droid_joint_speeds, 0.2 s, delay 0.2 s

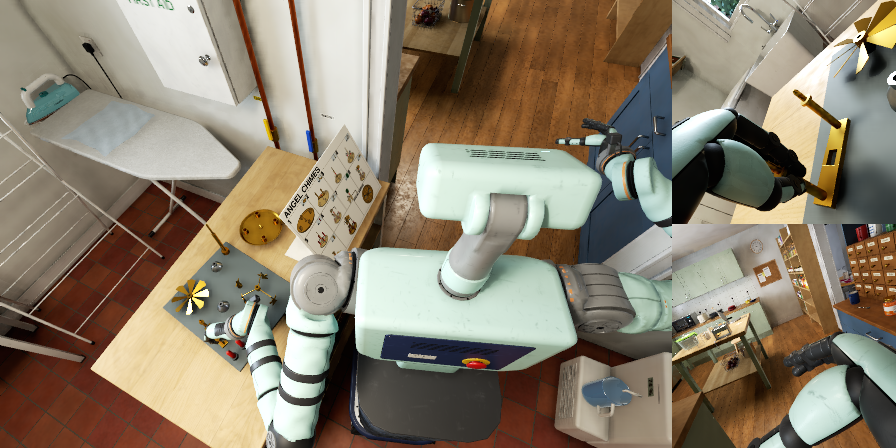R joints -3 84 20 138 -157 65 -64, 434 -324 1302, 71 60 -37, 65 -76 3, 81, tips 13 -10 103, 18 89 104, 3 90 105. L joints -57 11 28 129 10 -88 108, -34 565 917, -12 23 -96, 18 -95 -25, 0, tips 13 -33 104, 20 -42 105, 4 -47 105. Torso joints 374. Base. Camera -234 143 1871, 54 11 -83, 11 -99 -6

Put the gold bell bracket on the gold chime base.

[0.02, 0.01, -0.01, 0.00, 0.00, 0.00, 0.01, 0.00, 0.000, 0.000, 0.000, 0.000, 0.000, 0.000, 0.000, 0.000, 0.000, 0.32, 0.35, 0.24, 0.31, 0.63, -0.73, -0.42, 1.00, 0.000, 0.000, 0.000, 0.000, 0.000, 0.000, 0.000, 0.000, 0.000, -0.002, 0.000, 0.000, 0.00]
